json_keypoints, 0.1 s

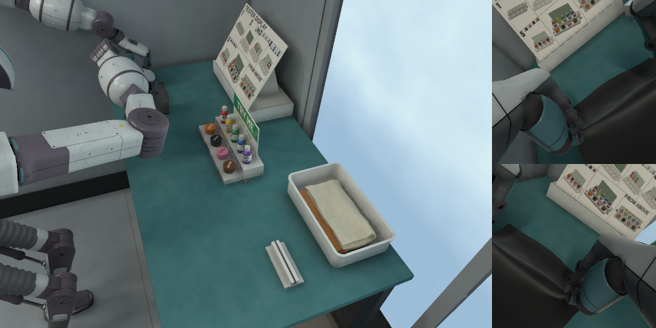R 563 418 74, 1 0 -100, 100 4 1, 0, tips 22 47 152, 32 58 153, 6 58 154. L 575 616 75, 0 0 -100, -99 14 0, 0, tips 22 -40 153, 30 -58 153, 6 -55 152. Base. Camera 461 -903 968, 28 65 -70, 93 -36 4
{"right": {"points": [562.0, 417.4, 194.3, 552.6, 417.2, 74.2, 572.6, 418.0, 74.3], "thumb": [21.8, 47.0, 152.0], "index": [31.8, 57.5, 153.3], "middle": [5.7, 58.4, 154.0]}, "left": {"points": [574.9, 616.1, 195.5, 565.5, 617.8, 75.5, 585.3, 615.1, 75.5], "thumb": [21.7, -39.7, 153.0], "index": [29.5, -58.1, 153.4], "middle": [5.7, -55.3, 151.7]}, "base": [0.0, 0.0, 0.000]}

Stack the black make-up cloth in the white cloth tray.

{"right": {"points": [562.1, 417.6, 209.8, 552.6, 417.2, 89.8, 572.6, 418.0, 89.9], "thumb": [24.9, 70.9, 142.4], "index": [27.9, 41.6, 145.6], "middle": [6.7, 50.8, 149.6]}, "left": {"points": [575.1, 615.9, 211.4, 565.5, 617.7, 91.3, 585.3, 615.0, 91.4], "thumb": [24.8, -68.8, 142.9], "index": [28.3, -41.7, 145.5], "middle": [6.9, -51.5, 149.8]}}
